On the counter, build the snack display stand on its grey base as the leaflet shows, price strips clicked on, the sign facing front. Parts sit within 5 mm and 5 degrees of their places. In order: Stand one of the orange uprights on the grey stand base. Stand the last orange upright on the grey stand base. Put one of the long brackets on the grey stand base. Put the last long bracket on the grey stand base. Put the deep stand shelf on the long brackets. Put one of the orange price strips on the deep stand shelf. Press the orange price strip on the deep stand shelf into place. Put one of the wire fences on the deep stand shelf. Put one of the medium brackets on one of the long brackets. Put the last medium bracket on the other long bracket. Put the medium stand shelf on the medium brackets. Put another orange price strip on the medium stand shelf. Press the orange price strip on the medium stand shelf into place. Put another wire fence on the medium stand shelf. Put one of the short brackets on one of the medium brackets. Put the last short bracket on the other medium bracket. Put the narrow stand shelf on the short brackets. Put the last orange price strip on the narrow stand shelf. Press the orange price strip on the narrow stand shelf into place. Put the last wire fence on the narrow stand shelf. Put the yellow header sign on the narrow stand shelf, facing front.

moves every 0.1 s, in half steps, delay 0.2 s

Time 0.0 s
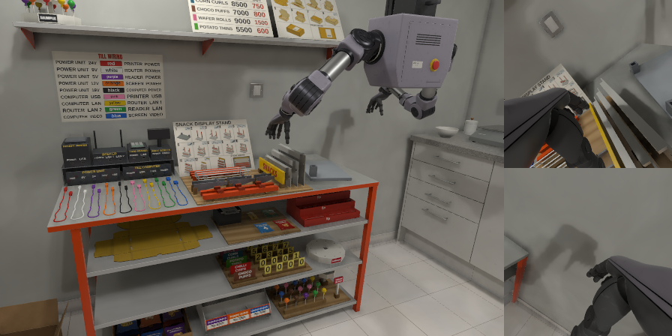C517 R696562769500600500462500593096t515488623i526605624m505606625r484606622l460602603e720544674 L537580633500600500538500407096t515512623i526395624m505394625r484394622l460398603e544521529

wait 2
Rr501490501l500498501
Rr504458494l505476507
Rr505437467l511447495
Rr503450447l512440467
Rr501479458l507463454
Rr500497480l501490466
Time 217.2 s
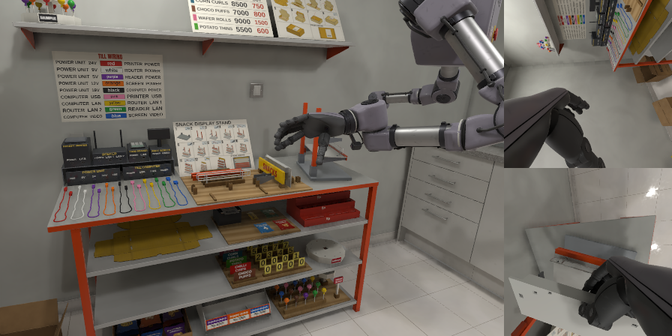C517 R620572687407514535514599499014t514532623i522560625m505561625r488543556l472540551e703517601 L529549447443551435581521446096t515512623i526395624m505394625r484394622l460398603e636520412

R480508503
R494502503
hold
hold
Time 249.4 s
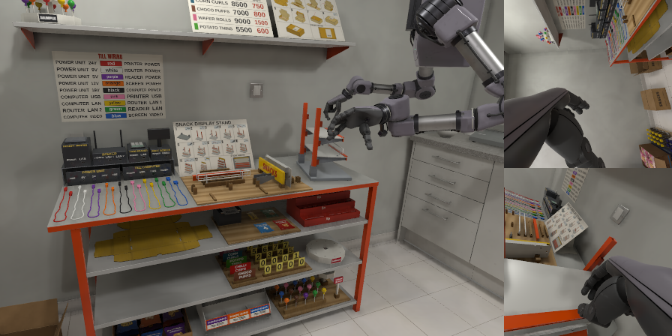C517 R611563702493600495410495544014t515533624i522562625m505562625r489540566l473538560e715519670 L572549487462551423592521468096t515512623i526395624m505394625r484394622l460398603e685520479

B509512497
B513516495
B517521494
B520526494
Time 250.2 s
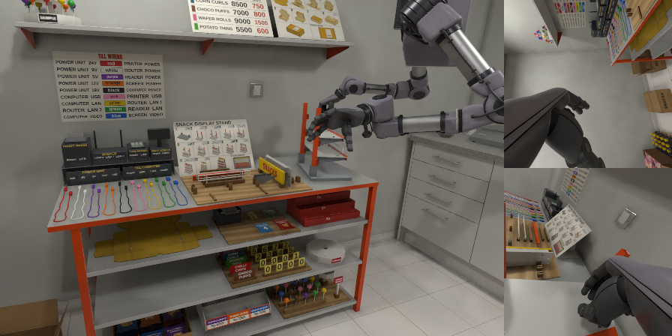C517 R598563694493600496411495546014t515533624i522562625m505562625r489540566l473538560e703519661 L554549480460551424592521466096t515512623i526395624m505394625r484394622l460398603e668520471

B536546489
B538549488
B541551487
B542553487
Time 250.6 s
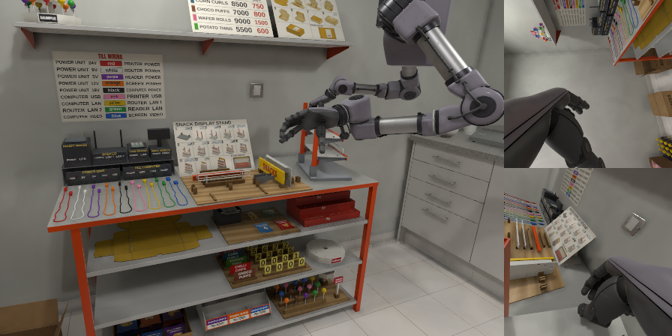C517 R582563685492600496413495549014t515533624i522562625m505562625r489540566l473538560e687518650 L532549473457551426590521463096t515512623i526395624m505394625r484394622l460398603e647520460

B544555486
B545557485
B546558485
B548561485
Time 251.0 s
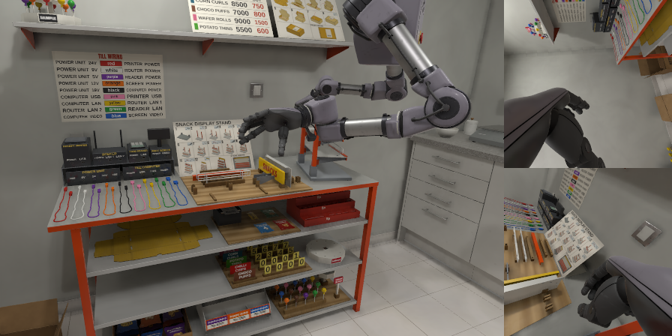C517 R561563675492600496415495552014t515533624i522562625m505562625r489540566l473538560e665518636 L503549464454551427589521459096t515512623i526395624m505394625r484394622l460398603e617520448

B547559486
B548560485
B548560485
B547559485
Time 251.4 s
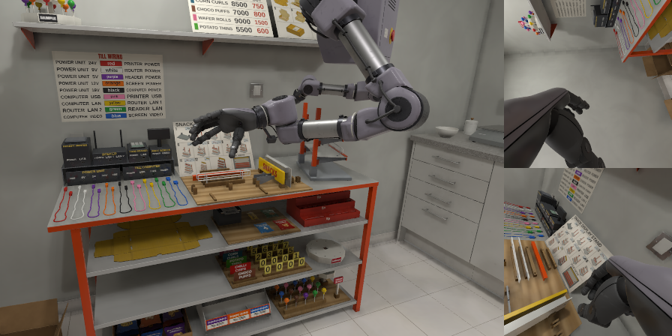C517 R539563665492600497417495556014t515533624i522562625m505562625r489540566l473538560e641518621 L471549457451551429587521456096t515512623i526395624m505394625r484394622l460398603e585520435

B546559485
B545557486
B543554487
B542552487
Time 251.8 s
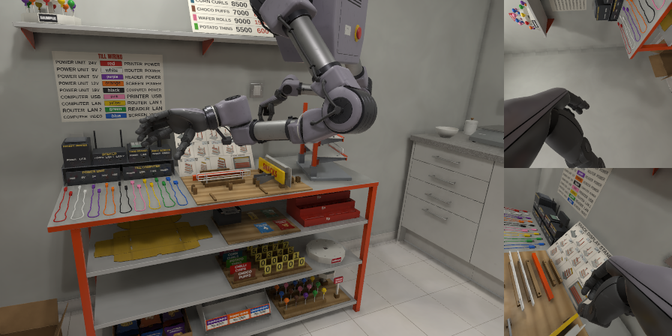C517 R515563655492600497420495559014t515533624i522562625m505562625r489540566l473538560e615518607 L438549451448551431585521452096t515512623i526395624m505394625r484394622l460398603e551520424

B540551487
B538548488
B535544489
B532541490
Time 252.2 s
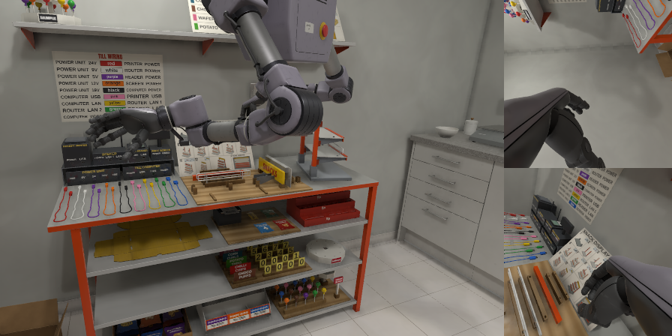C517 R493563648492600497422495562014t515533624i522562625m505562625r489540566l473538560e591518596 L409549446446551433583521449096t515512623i526395624m505394625r484394622l460398603e520520415

B530538491
B526533492
B522529493
B519525494
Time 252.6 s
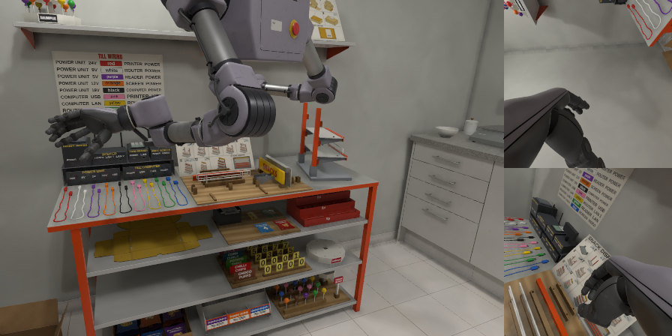C517 R477563642492600497424495564014t515533624i522562625m505562625r489540566l473538560e573518587 L387549443444551435582521446096t515512623i526395624m505394625r484394622l460398603e496520409

B516520495
B512515496
B508510497
B505506498
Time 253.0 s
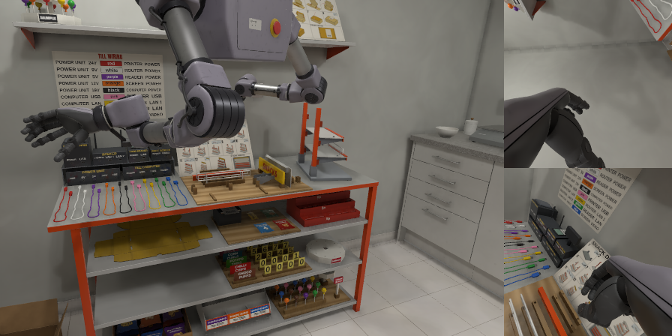C517 R468563640492600498425495566014t515533624i522562625m505562625r489540566l473538560e561518583 L374549442443551436581521445096t515512623i526395624m505394625r484394622l460398603e482520406

hold
hold
hold
hold
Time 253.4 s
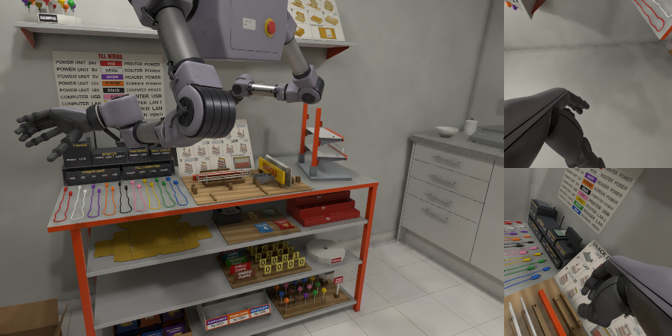C517 R466563639492600498425495566014t515533624i522562625m505562625r489540566l473538560e558518581 L372549442443551436580521445096t515512623i526395624m505394625r484394622l460398603e477520405

hold
R503518497500506500500
R506538494500514500500
R507558490499520499500
